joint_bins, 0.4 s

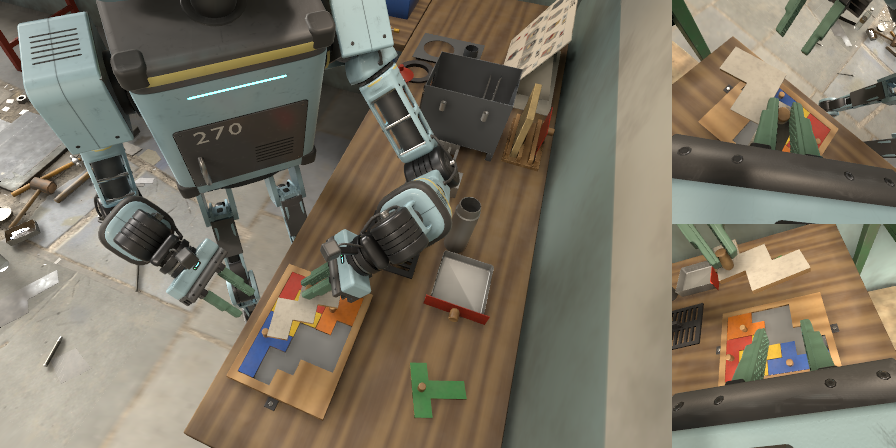R joints 9 10 -10 142 -148 80 -21, 374 -109 215, 57 58 -59, 71 -70 0, 37. L joints 58 22 -40 105 -98 90 -46, 413 15 246, -20 -69 -70, -96 28 1, 14. Torso joints 470. Base. Camera 771 -81 940, -55 23 -80, 38 92 0

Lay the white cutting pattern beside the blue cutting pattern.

128 128 128 128 128 128 128 87 131 104 104 70 125 123 68 0 128 128 128 128
